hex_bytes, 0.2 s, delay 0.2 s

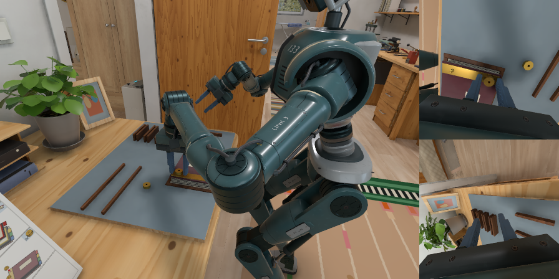R -19 357 936, -70 71 9, 70 71 -8, 40. L -80 424 581, 0 100 0, -98 0 19, 31. Base. Camera 1255, 1 48 88, 100 -3 0

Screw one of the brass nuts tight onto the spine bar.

800800800800800800A2A8008008008017FF798B6C800800800
